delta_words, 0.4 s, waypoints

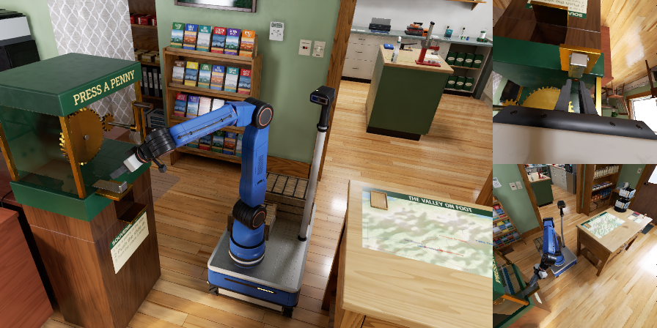R -472 726 1101, -74 64 22, -29 0 -96, 18. Camera 852, 3 51 86, 100 -5 0

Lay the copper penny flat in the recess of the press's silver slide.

R left 3 down 6 away 1 close 3
